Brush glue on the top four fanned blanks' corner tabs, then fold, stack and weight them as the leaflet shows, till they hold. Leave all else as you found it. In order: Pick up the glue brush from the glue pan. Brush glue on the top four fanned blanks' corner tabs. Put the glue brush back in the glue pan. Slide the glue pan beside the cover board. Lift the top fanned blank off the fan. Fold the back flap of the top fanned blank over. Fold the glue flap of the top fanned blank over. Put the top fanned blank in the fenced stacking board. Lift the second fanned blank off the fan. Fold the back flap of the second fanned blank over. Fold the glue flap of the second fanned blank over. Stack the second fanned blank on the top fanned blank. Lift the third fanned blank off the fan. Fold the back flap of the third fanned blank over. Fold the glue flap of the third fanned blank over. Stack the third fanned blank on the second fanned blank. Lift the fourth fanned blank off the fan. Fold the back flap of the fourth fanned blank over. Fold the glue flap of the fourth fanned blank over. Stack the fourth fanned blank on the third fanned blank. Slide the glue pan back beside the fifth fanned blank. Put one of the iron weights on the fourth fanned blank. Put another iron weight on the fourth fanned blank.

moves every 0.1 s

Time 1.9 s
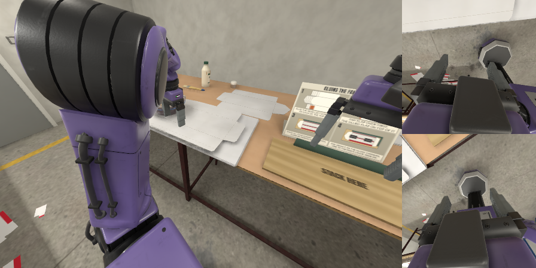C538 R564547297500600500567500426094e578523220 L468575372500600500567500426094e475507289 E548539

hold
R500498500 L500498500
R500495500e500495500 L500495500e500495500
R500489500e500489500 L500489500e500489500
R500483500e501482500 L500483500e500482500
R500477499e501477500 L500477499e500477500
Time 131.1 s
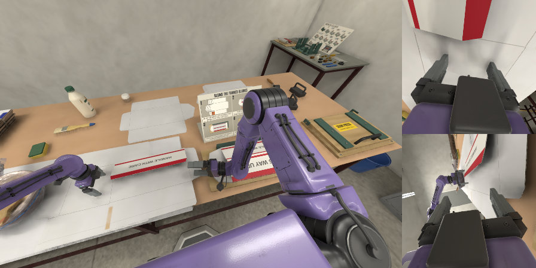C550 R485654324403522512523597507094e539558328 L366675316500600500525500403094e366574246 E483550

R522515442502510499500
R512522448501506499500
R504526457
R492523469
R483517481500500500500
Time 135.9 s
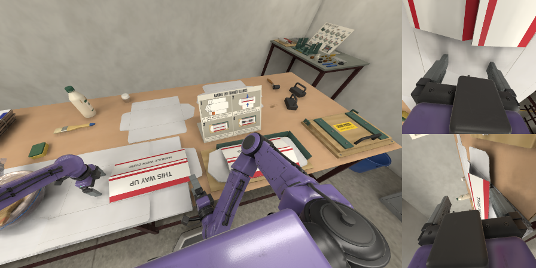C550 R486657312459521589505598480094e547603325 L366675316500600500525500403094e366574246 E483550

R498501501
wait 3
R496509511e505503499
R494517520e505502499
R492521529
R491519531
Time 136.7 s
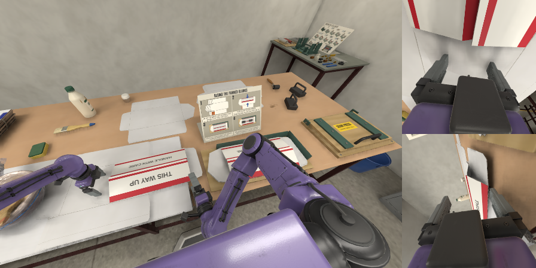C550 R484661317459520589505598480094e548603325 L366675316500600500525500403094e366574246 E483550

R491512533
R491506532
R493502524
R495500513
R493492504500500500500
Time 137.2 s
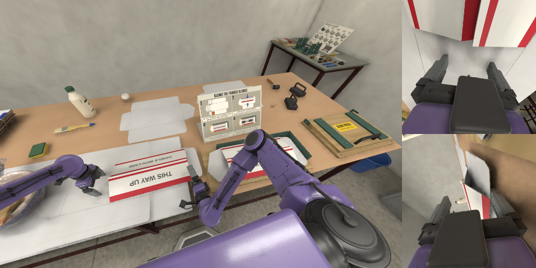C550 R481664328459521589506598480094e549600326 L366675316500600500525500403094e366574246 E483550

R487485500
R473485495
R460490492
R449496489
R445498488
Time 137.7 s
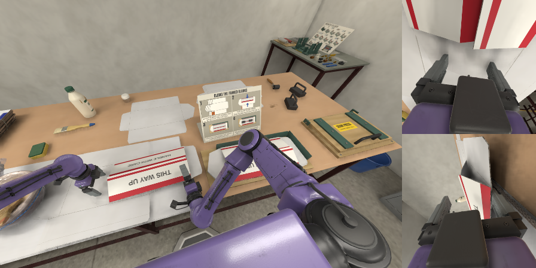C550 R471660326460520589506598480094e542600325 L366674316501600500525499403094e366574246 E483550

R445499487
R445499487
R444499487
R447499488 L499508498
R461499492 L499494499
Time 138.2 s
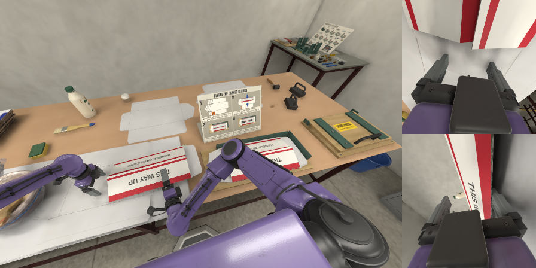C550 R450660321460521589507598480094e526605318 L366674315501600499525499403093e366574246 E483550

R478500496499499502460 L498479498501499501500
R493500499500500502460 L493467498501494501500
R500500499500500501460 L489461498501489501500
R502500499498500500460 L484466496501484500500
R501501499496499499460 L479472494500481500500e496496482
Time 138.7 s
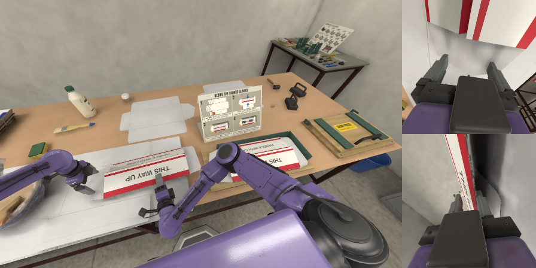C550 R445660319460521589505598480020e523606316 L364663314500600500534500406094e365569240 E483550

R500502500495500499500 L475476494500479500500e497496485
R500502500495500499500 L474477494500478500500e497498486
R501503500495500499497 L475476494500478500500
R501502500495500499500 L476476493500478500500
L477476493499477500500
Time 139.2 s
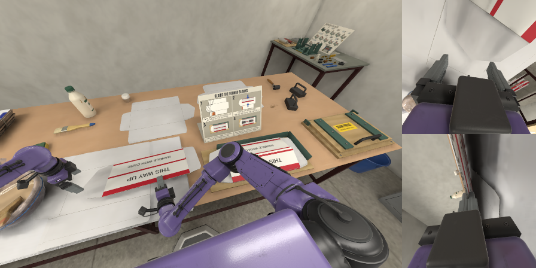C550 R445661319460528587507596473003e526607317 L354653312500600500561500421094e364568234 E483550

L477477494500479500500
L484484496500485500500
R500500500500500500495 L491492498500492500500
R500499500
R501499500 L500500500
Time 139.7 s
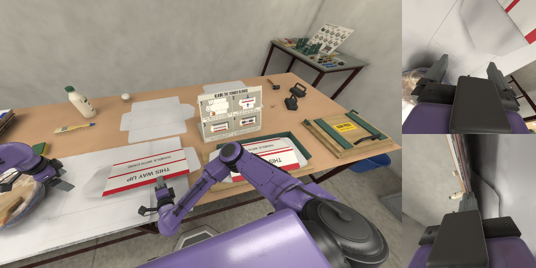C550 R445661319460529587507596471002e526607317 L348647310500600500576500435094e364567231 E483550

R501498500
hold
hold
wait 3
R501499499
R502499499
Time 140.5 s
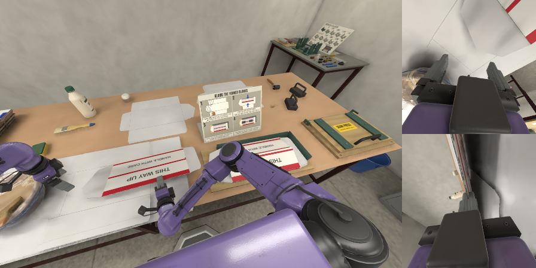C550 R445661319460529587507595471002e526607317 L347647310500600500576500435094e364567231 E483550

hold
hold
hold
R502492502506500502500 L491498498501493503496
R506485505511500503500 L482495497501486506491
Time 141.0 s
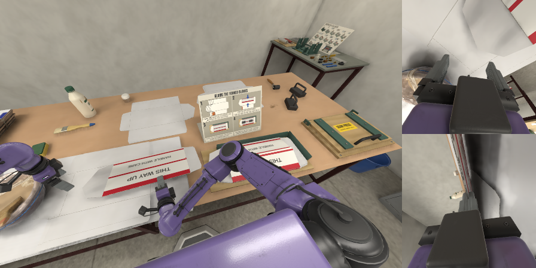C550 R446660319460529587507596472002e526606317 L347647310500600500576500436090e364567231 E483550

R514480508514500504500 L474494495502480508500
R525480511513500503500 L472493495502478509495
R543485514510501502500e517481516 L472493494502478509500
R559490517 L473492494502478509495
R571494519503502501500 L473492494502478509500
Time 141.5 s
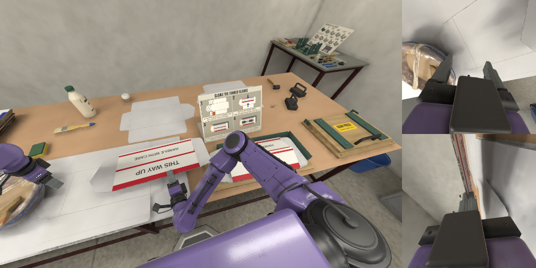C550 R461653324459513590504599488002e530598322 L335644307486599501593513464075e364566229 E483550

R576495520502502501500 L473492494502478509495
R578496520 L472492494503478509500
R578496520502503501500 L471493494503478509495
R579496520e551476509 L472494493502478509500
R579496519e553476505 L472493494502478509495
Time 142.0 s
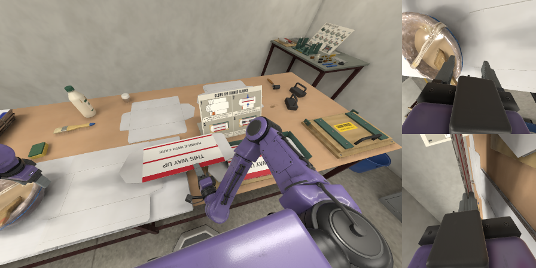C550 R493651332461511591502599490002e549587329 L323641305474597498597526496060e364565230 E483550

R578497517501502500500e553477501 L473492493502478509500
R577497514501502500500 L474492494502479508500
R576497510 L482494495502485506500
R575497506501502500500
R575498502e551484488
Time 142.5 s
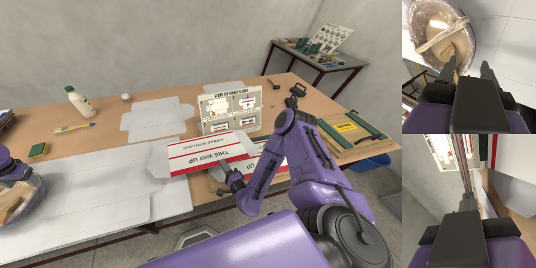C550 R524650337462510592502599490002e569577328 L315639303467594494592534518060e364563232 E483550

R574499498e554486482 Le500501499
R573500494e550488480
R572500491e542489480
R571500489e532490483 L500500500
R571500489
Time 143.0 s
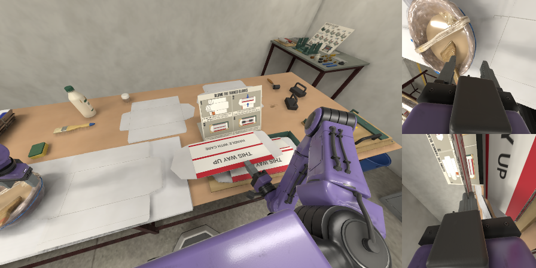C550 R554649334462510592502599490002e587571322 L315639303466594494592534518060e364563232 E483550

R570500489e531492480
R571500490e533492477
R571500489
R568500490
R548500492
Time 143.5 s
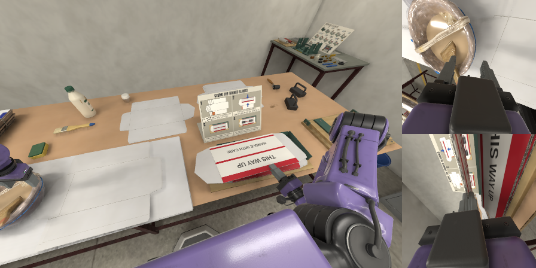C550 R582650330462510592502600490002e599568314 L315639303466594494592534518060e364563232 E483550

R526500496
hold
R501499501500501500500
hold
hold
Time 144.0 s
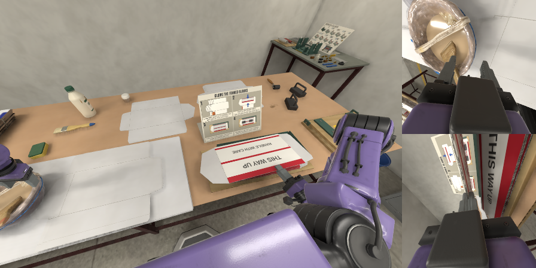C550 R587650329463510592502599490002e601568312 L315639303466594494592534518060e364563232 E483550

hold
R511504509500501500500e500501500 L496521499500498500500
R522509518498502500500e497501503 L492540498500496500500
R528515524497503499500e491508508 L488552497
R526519523495503499500e487511512 L487548498500498500500
R519524518495502498500 L486542497
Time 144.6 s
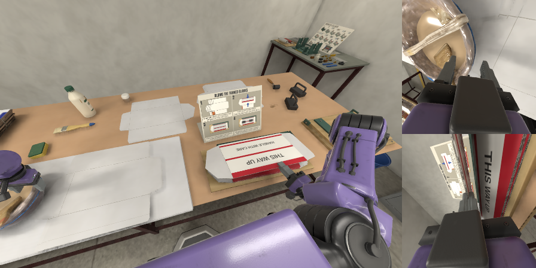C550 R593652334465512593503599488002e598569314 L312650302467594492592534521060e365567238 E483550

R514525512495501499500 L487537497e503517515
R508524507 L491526497
R505519505
R503512503
hold
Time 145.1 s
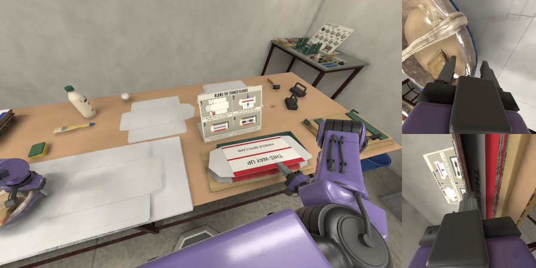C550 R598662339466517593504599483002e596576316 L308662301467594492592534522060e366572242 E483550

R501502501499500500500
L500500501500500500460
L500500501500500500460
L500500501500500500460
L499500500500500501478
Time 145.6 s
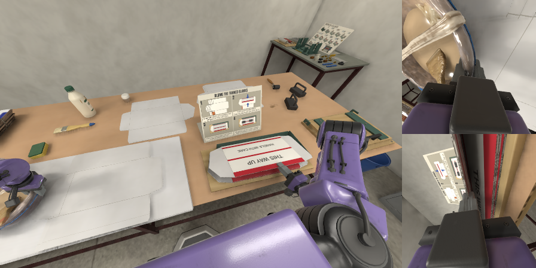C550 R598663339466517593504599483002e596577316 L308663302467594492592534522022e365572242 E483550

hold
hold
R500501501499500499518
hold
L499499500
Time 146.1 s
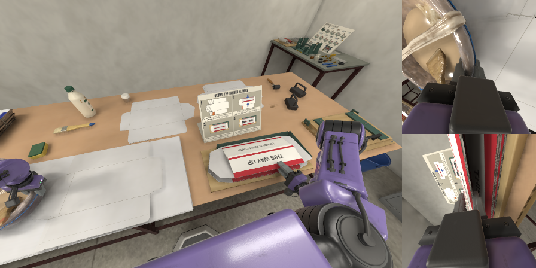C550 R598663339466517593504598483020e596577316 L308663301467594493592534522022e365572242 E483550

R500500500499500500500
R499500500498500500510
R499501502492500499500
R498502504486500497510
R498503506480500496500
